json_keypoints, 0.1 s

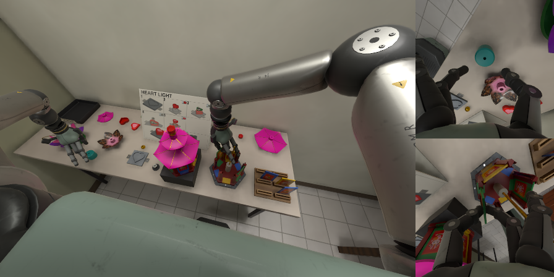R 477 36 947, -6 -9 -99, -48 -87 11, 0, tips 0 -10 144, 23 79 145, 0 6 146, -23 87 141. L 371 753 865, -2 -2 -100, 79 61 -3, 62, tips 0 41 145, 23 -103 129, 0 -39 147, -23 -103 129. Base. Head 13 53. Camera 126 20 1498, 58 13 -81, 22 -98 0
{"right": {"points": [485.0, 46.8, 1066.4, 482.0, 44.7, 946.0, 472.5, 27.2, 948.2], "thumb": [0.0, -9.5, 144.0], "index": [23.0, 79.4, 144.8], "middle": [0.0, 6.2, 145.8], "ring": [-23.0, 87.1, 141.2]}, "left": {"points": [373.7, 755.2, 985.4, 403.3, 778.4, 864.3, 338.6, 728.4, 866.6], "thumb": [0.0, 40.9, 145.2], "index": [23.0, -103.1, 128.7], "middle": [0.0, -38.6, 146.8], "ring": [-23.0, -103.1, 128.7]}, "base": [0.0, 0.0, 0.000], "head": [0.224, 0.933]}

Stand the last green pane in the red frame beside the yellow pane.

{"right": {"points": [484.7, 45.4, 1030.5, 481.8, 43.4, 910.1, 472.3, 26.0, 912.3], "thumb": [0.0, 3.8, 137.6], "index": [23.0, 80.0, 144.4], "middle": [0.0, -15.4, 133.8], "ring": [-23.0, 87.2, 141.1]}, "left": {"points": [373.8, 755.3, 985.3, 403.3, 778.4, 864.2, 338.7, 728.4, 866.5], "thumb": [0.0, 40.4, 145.1], "index": [23.0, -102.6, 128.3], "middle": [0.0, -38.9, 146.9], "ring": [-23.0, -102.6, 128.3]}, "base": [0.0, 0.1, 0.000]}
